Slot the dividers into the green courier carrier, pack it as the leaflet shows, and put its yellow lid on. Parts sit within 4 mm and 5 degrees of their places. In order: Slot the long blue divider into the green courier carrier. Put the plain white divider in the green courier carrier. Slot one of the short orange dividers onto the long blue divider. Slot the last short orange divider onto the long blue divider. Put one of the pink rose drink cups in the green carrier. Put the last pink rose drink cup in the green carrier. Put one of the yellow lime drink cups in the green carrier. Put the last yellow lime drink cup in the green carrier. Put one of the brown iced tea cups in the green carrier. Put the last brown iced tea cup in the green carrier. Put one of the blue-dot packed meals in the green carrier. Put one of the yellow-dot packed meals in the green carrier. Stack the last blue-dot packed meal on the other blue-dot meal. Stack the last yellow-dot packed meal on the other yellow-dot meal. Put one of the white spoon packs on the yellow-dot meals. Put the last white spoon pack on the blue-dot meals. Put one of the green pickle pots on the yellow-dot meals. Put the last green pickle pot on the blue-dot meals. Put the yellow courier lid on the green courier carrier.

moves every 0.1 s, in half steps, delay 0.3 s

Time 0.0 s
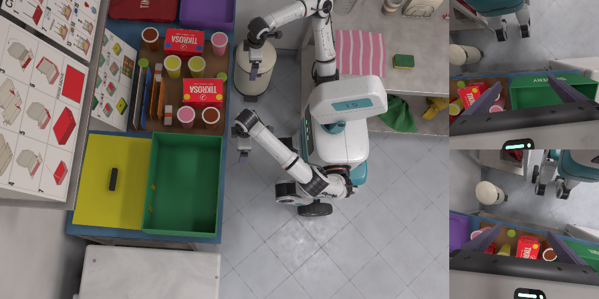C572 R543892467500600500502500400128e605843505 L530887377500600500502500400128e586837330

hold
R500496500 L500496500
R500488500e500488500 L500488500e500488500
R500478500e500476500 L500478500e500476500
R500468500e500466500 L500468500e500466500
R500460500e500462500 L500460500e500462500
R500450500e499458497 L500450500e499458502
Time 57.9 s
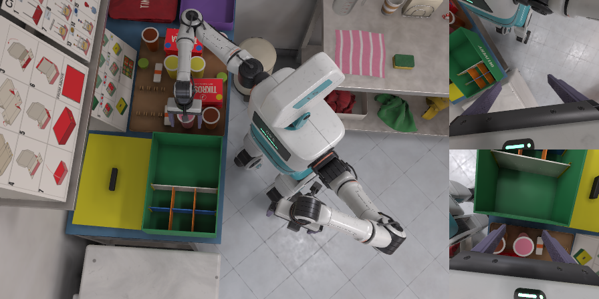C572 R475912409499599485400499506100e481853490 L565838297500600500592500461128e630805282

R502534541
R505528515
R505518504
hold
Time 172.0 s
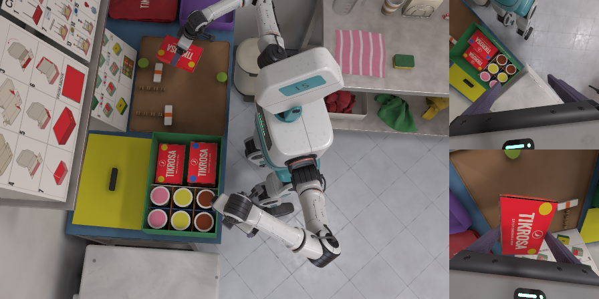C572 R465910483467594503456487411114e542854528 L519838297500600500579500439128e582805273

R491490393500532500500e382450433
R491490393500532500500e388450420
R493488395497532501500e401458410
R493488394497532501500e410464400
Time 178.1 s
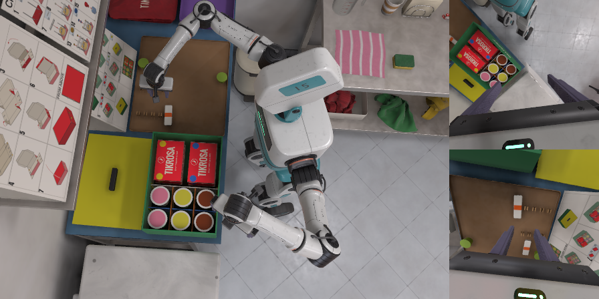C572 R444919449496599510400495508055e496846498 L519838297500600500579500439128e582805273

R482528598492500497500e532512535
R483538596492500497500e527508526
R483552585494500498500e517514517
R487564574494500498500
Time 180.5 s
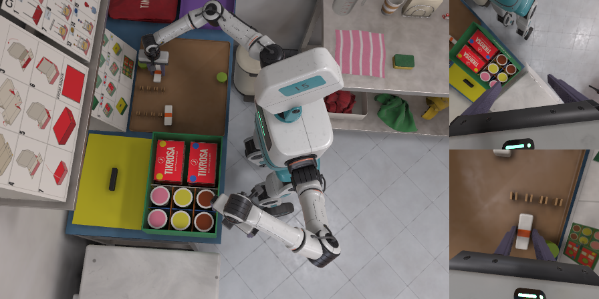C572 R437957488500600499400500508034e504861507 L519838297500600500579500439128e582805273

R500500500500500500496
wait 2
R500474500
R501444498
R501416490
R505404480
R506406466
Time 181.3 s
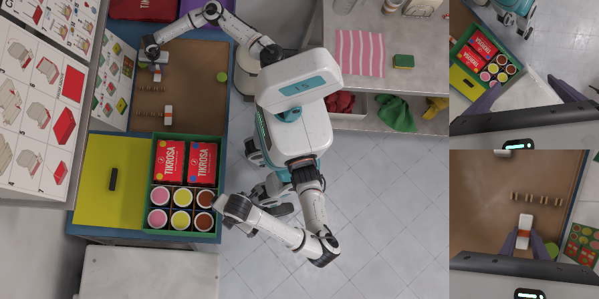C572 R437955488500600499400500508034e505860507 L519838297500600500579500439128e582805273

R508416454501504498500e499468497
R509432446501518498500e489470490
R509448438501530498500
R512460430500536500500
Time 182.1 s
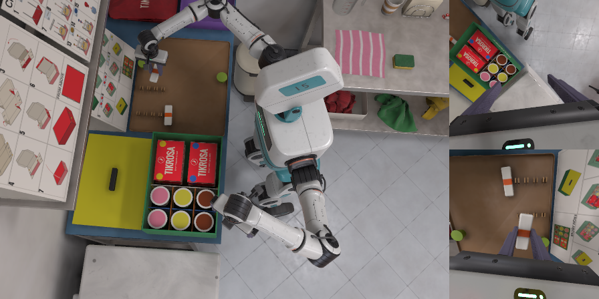C572 R439923471499600500404499527034e505848508 L519838297500600500579500439128e582805273

R516488400498538499500
R517490398498536499500e465484449
R517492398498536499500
R517490398500538500500
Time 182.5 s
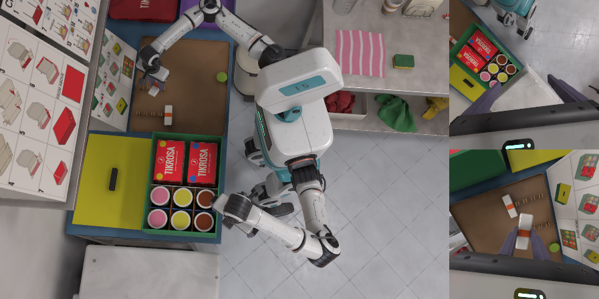C572 R443918450499600500415499553034e499846501 L519838297500600500579500439128e582805273

R517490398500538500500
R515490397498536499500
R515490399498536499500
R516490400500536500500
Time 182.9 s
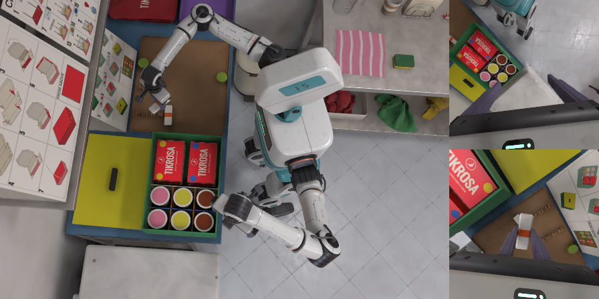C572 R446916428500600500433499574034e491843488 L519838297500600500579500439128e582805273

R517490398499536502500e482482419
R516490395499532502500e486486414
R516490395500528500500e490496409
R518494394498528499500e495498407
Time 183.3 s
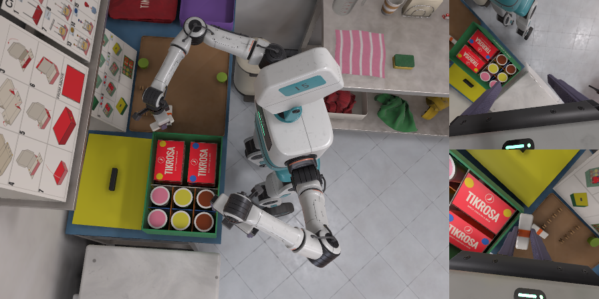C572 R450913406500600501456500590034e484842472 L519838297500600500579500439128e582805273

R516496395497530501500
R513500409499534502500
R513508426500534500500
R507514450497528501500
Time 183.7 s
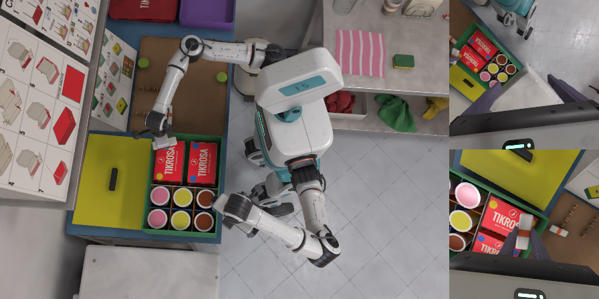C572 R454912383500600501478499597034e482840451 L519838297500600500579500439128e582805273

R504516472497520501500
R501510490500510500500
hold
hold
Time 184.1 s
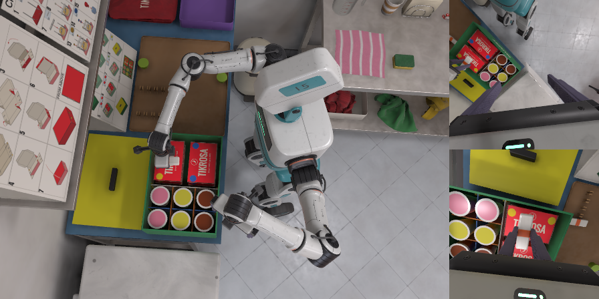C572 R456913365500600500503500600034e484841435 L519838297500600500579500439128e582805273

R500500500
R500502500
R500512500499500502500
R498526499
R498538499
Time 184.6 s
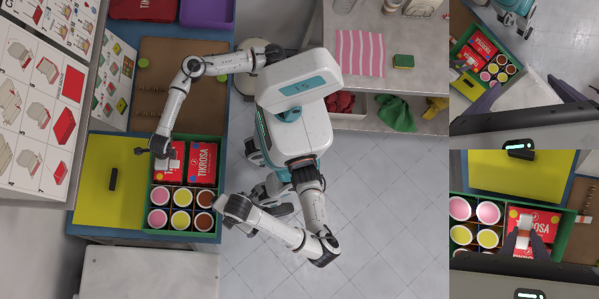C572 R456914365500600500506500600034e484842434 L519838297500600500579500439128e582805273

R500544500
R500538500
R500528500
R500522500
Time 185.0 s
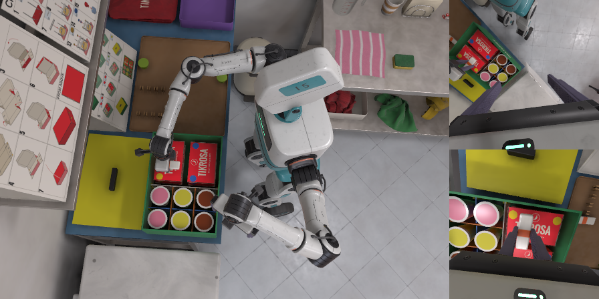C572 R456921365499600500506500600034e484845434 L519838297500600500579500439128e582805273

R500520500500500500511
R500512500
R500506500
hold
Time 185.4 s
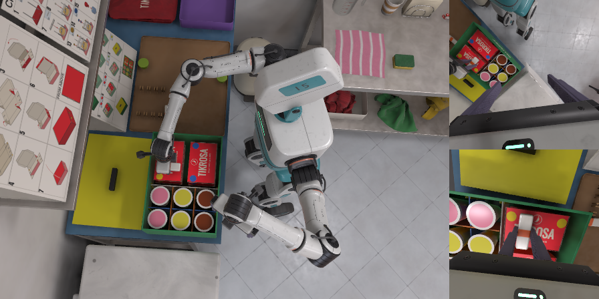C572 R456926365499600500506500600034e483848434 L519838297500600500579500439128e582805273

R500502500
hold
hold
hold
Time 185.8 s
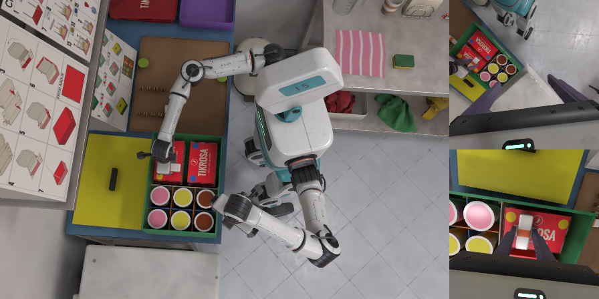C572 R456928365499600500506500600045e483849434 L519838297500600500579500439128e582805273

hold
R500474500
R499452502
R499452508500494500500
R498468516500484500503
R498478523500474500500
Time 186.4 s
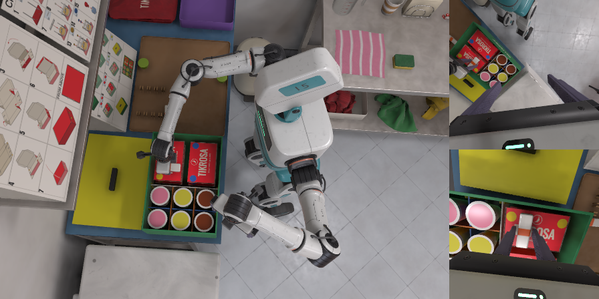C572 R456925365499600500506500600045e483848434 L519838297500600500579500439128e582805273

R499484527500466500504
R498488535500462500500
R496488541500462500503
R495490549501462498500
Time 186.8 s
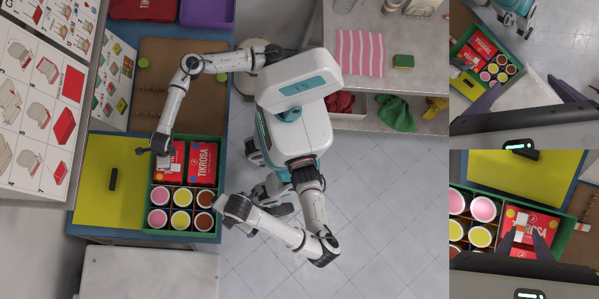C572 R456918369499600500488500599048e483843440 L519838297500600500579500439128e582805273

R495492556501462498500
R495494562500462500500
R495494568500462500504
R497496575501464498500
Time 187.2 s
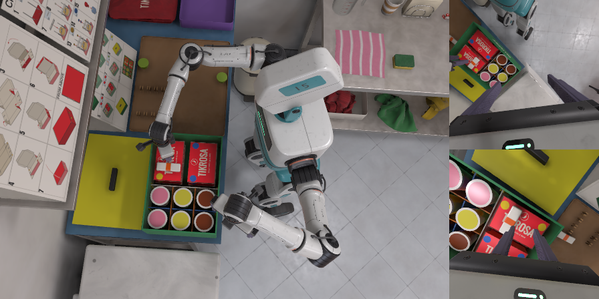C572 R455916378499600500463500593051e482842447 L519838297500600500579500439128e582805273

R495498579501464498500
R495500575501464498500
R494502564500464500500
R494504557502462501500
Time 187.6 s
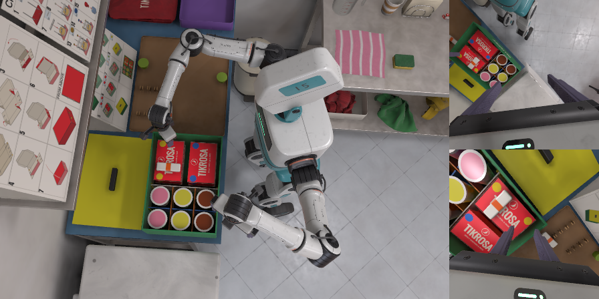C572 R454914396500600499435500576055e483842466 L519838297500600500579500439128e582805273

R496506554503462499500
R497508550501462498500e514500539
R498512548500462500500
R497514545500462500500
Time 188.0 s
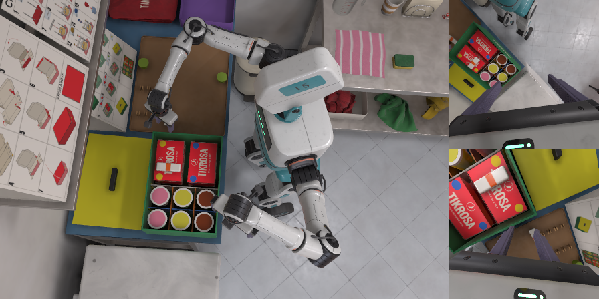C572 R453915408499600499418500558055e485843475 L519838297500600500579500439128e582805273

R497516544501462498500
R497518539503464499500
R497520537502464501500
R497524533500464500500
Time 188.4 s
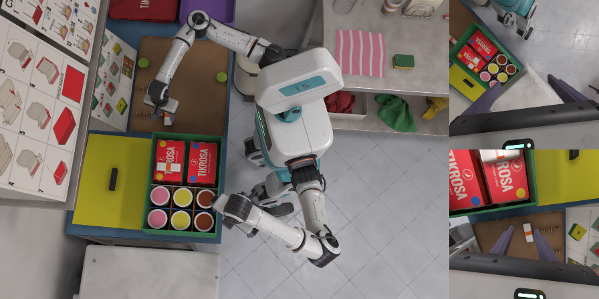C572 R452918418500600499405500532055e488844483 L519838297500600500579500439128e582805273

R497530533500470500500
R497550539500482500500
R496570541
R499578534
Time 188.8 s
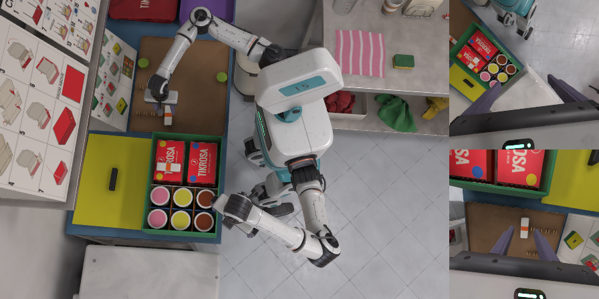C572 R452922426501600500400501505055e491847489 L519838297500600500579500439128e582805273

R499574521
R499558508
R499538502e499508497
R498516499
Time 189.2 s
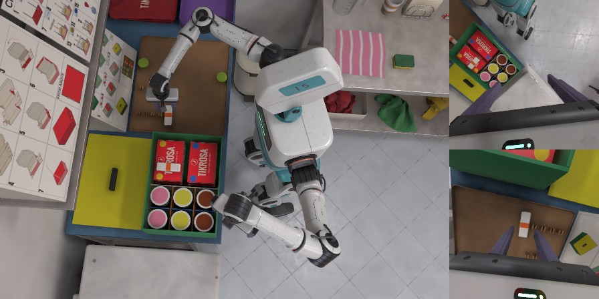C572 R451937433501600500400501500055e493853493 L519838297500600500579500439128e582805273

R500504500
hold
hold
R500518500
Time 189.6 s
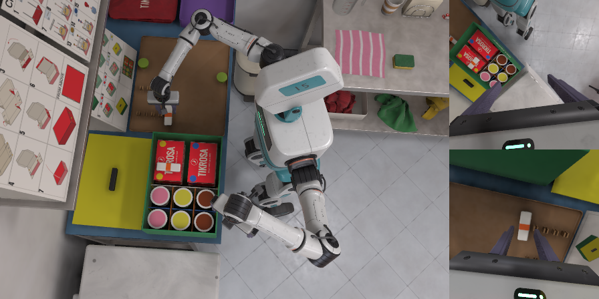C572 R451944434501600500400501500055e493856493 L519838297500600500579500439128e582805273

R498536499
R498544499502498501500
R499542497
R501534498499500502500
R502534501498500499477
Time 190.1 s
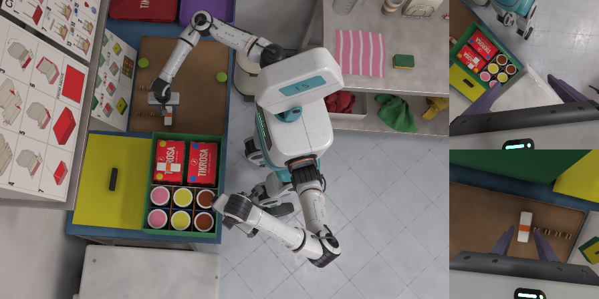C572 R451948434501600500400501500055e492857492 L519838297500600500579500439128e582805273

R502536501
R502536501
hold
hold
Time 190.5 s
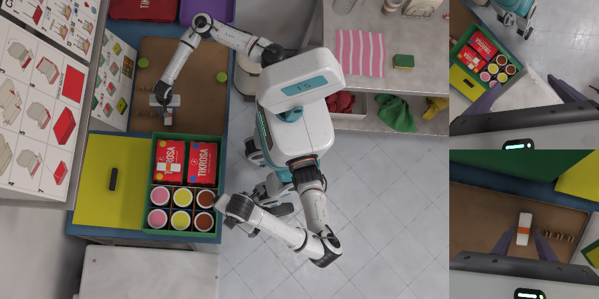C572 R451952434498600500400498500054e492859492 L520837297499600500579500439128e582805273

R515538505501500492500
hold
hold
hold
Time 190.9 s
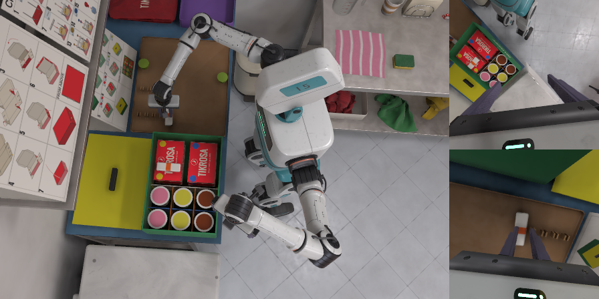C572 R449952433496600500400496500031e492859491 L520838297500600500579500439128e582805273

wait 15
R515514505501500490515
R516490508501500490519
R511470517
R502454524
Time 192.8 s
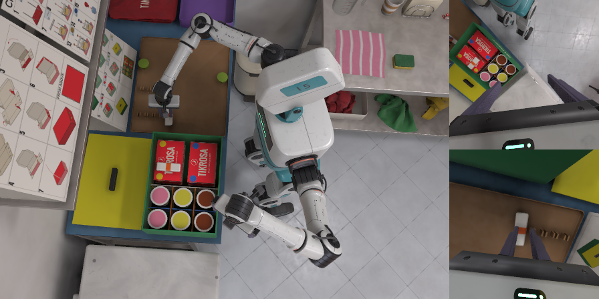C572 R449952433496600500400496500031e492859491 L520837297500600500579500439128e582805273

R500466530
R501484528
R500494519
hold
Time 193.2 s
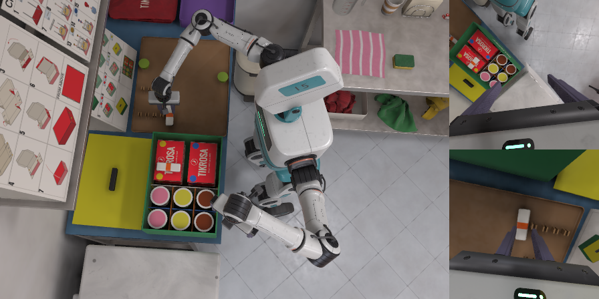C572 R451945438499600500400499500050e495856496 L520837297500600500579500439128e582805273

hold
hold
hold
R500502500
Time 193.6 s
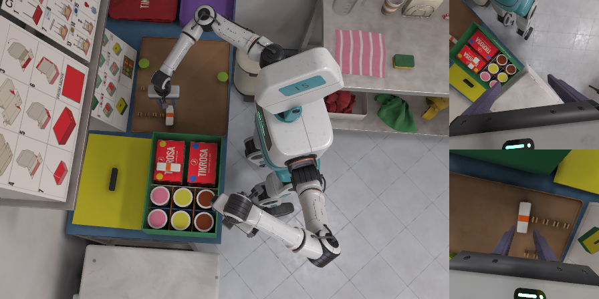C572 R451944441500600500400500500050e496856497 L519837297500600500579500439128e582805273

hold
R500504500
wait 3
R504518499500498500500
R509536499498496499500
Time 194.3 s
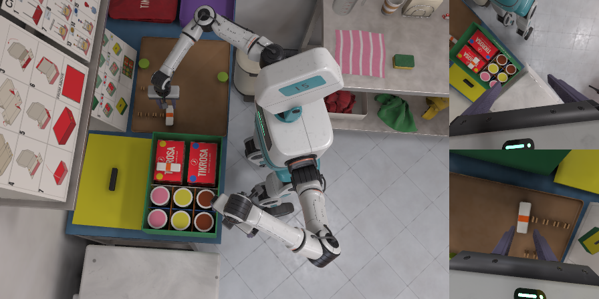C572 R451945441500600500400500500050e496856497 L519838297500600500579500439128e582805273

R508544501
R504542501
R501534498e498508495
R500524500499500502481e496500494
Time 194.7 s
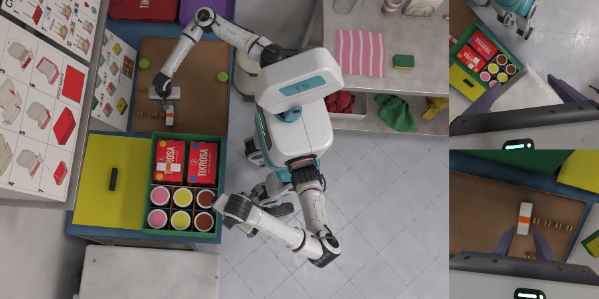C572 R452950441500600500400500498050e496859497 L519838297500600500579500439128e582805273

R500512500e500502500
R500506500
hold
hold
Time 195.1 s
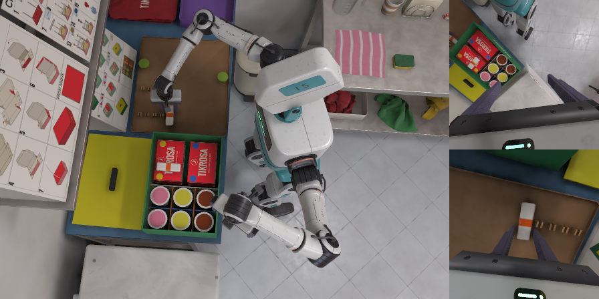C572 R452956441500600500400500498050e495860496 L519838297500600500579500439128e582805273

hold
R501500498500500500496
hold
hold
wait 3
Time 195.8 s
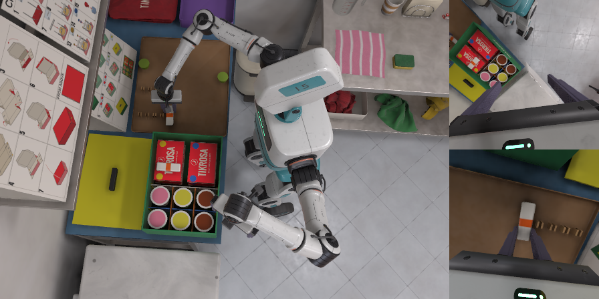C572 R453957441500600499400500498034e495860496 L519838297500600500579500439128e582805273

hold
R500498500
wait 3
R500472500
R500442500
R501416498
R503402492
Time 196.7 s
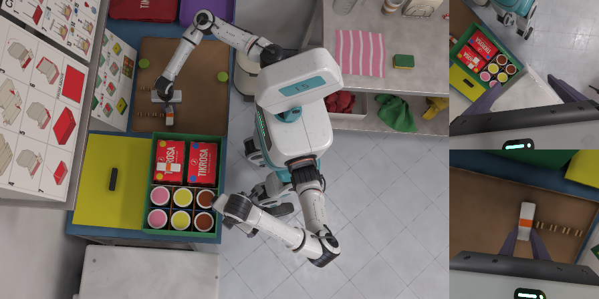C572 R453956441500600500400500498034e495859497 L519838297500600500579500439128e582805273

R509396482
R514402471e493458489
R515420465501498498500
R516438461501492498500
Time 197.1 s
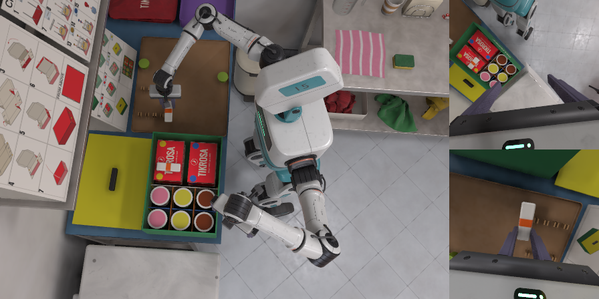C572 R453939440499600499400499498034e497854499 L519838297500600500579500439128e582805273

R516456461501480498500
R516466461500470500500
R517470457500464500500
R520474454500462500500
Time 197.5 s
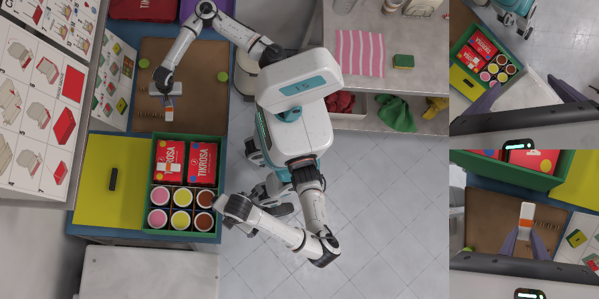C572 R456920431500600500400500494034e495846495 L519838297500600500579500439128e582805273

R522480450500462500500
R521482446500464500500
R525486443500464500500
R526490439498464499500
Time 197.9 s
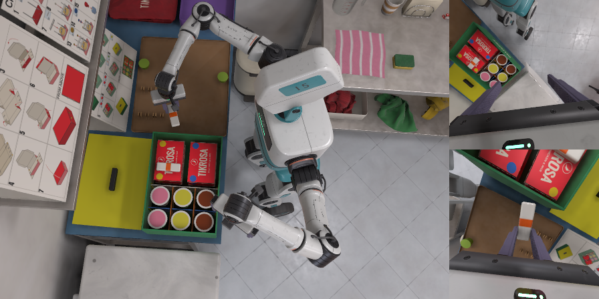C572 R460914422500600500406500467034e491843489 L519838297500600500579500439128e582805273

R527494435498462499500e481490451
R528496433500462500500
R528498433500464500500
R529498432498464499500
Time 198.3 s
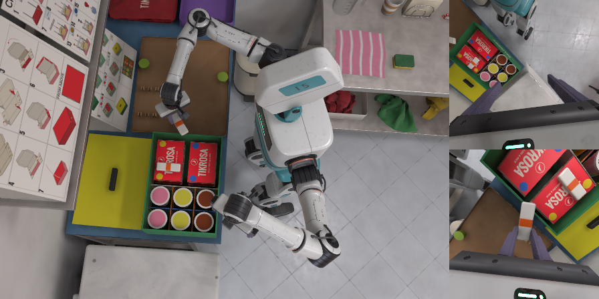C572 R465911411500600500416500445034e488842483 L519838297500600500579500439128e582805273

R533498420498466499500
R538496412500466500500
R538498410500466500500
R536500415498464499500
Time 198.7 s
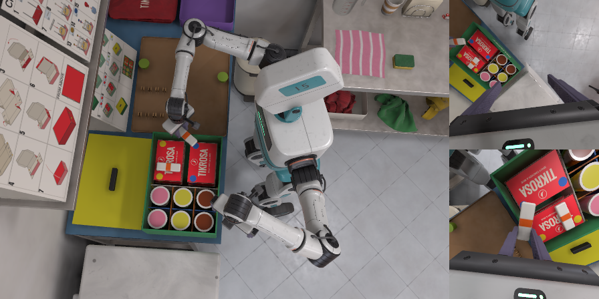C572 R472911394500600500438500422034e483841466 L519838297500600500579500439128e582805273

R531504426498464499500
R527506437497464501500
R522508449497462501500
R517510459500464500500
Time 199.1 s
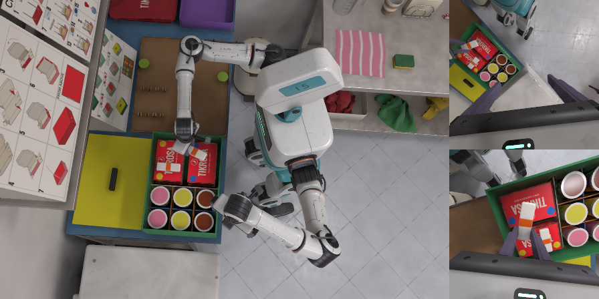C572 R479910377501600500458501409034e482841452 L519838297500600500579500439128e582805273

R510512472500472500500
R506514483500480500500
R503510492
hold
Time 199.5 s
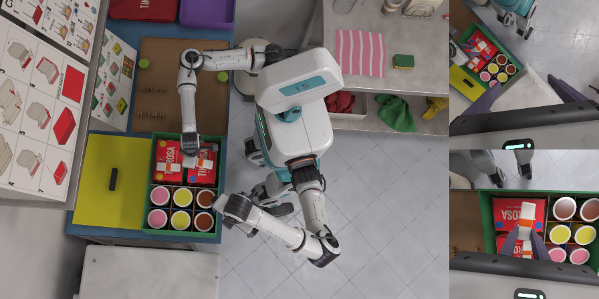C572 R484912365501600500484500401034e483843440 L519838297500600500579500439128e582805273

hold
R502514501499498502500
R502528501e499506502
R502538501
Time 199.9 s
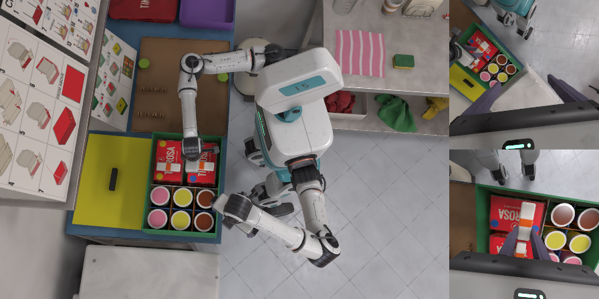C572 R485914363501600500493500400034e483844438 L519838297500600500579500439128e582805273

R500542500
R500538500
R500530500
R500522500498500499500
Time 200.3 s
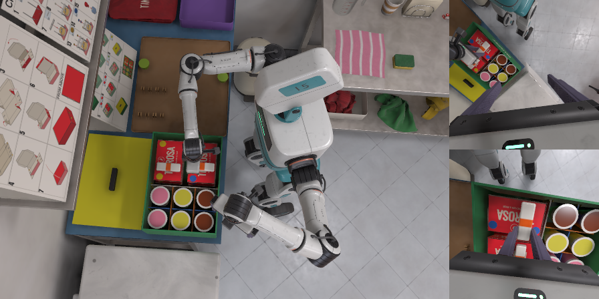C572 R485920363500600500494500400034e483847438 L519838297500600500579500439128e582805273

R500520500498500499511
R499514502500500500500
R500506500
hold
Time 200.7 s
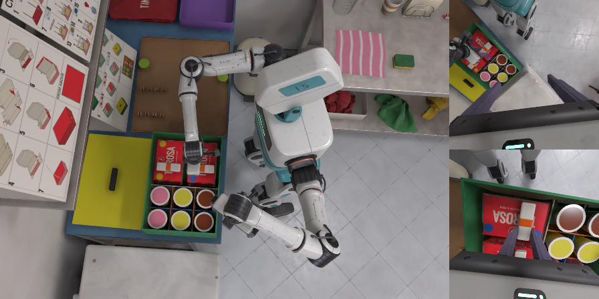C572 R485926363500600500494500400034e482849438 L519838297500600500579500439128e582805273

R500500500
hold
hold
hold
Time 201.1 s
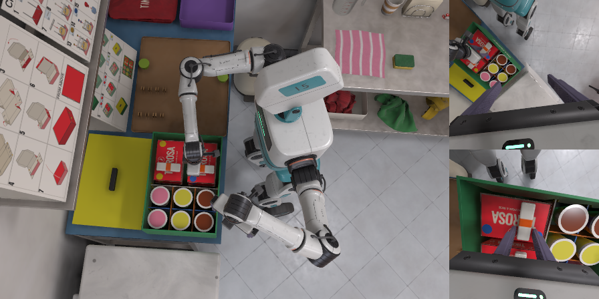C572 R485928363500600500494500400045e482850438 L519838297500600500579500439128e582805273

hold
R500476500
R499448502
R495426513
R487422529500500500505
R475440559501500504500
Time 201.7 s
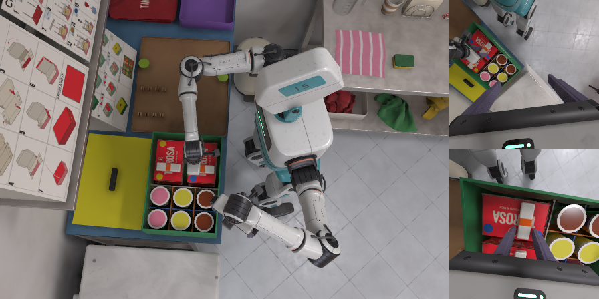C572 R485924363500600500494500400045e482850438 L519838297500600500579500439128e582805273

R464468583502500507509
R460492596501500509500
R459510598502500507505
R459516598502500507500
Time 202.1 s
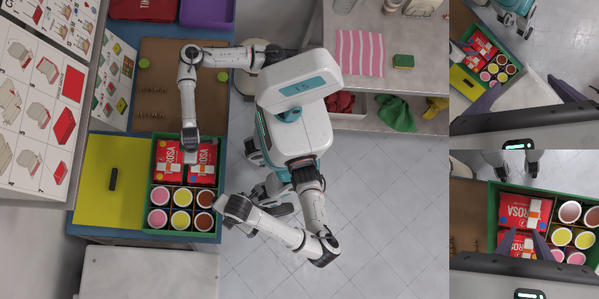C572 R481910372497600499494499400045e482842446 L519838297500600500579500439128e582805273

R458518600502500507504e517502589
R458518600502500507500
R459518598501500509504
R459518598503502510500
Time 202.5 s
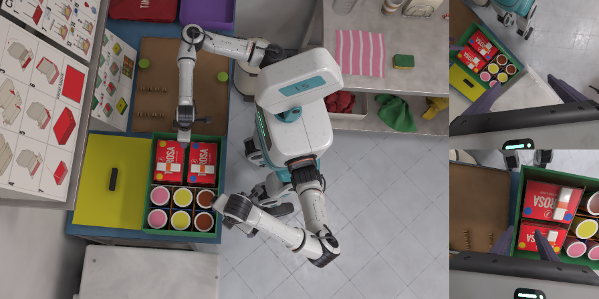C572 R472912394491600500495499400062e483842466 L519838297500600500579500439128e582805273

R459516598504502508504
R459516598502500507500
R459518598501500509500
R458518600501500509500
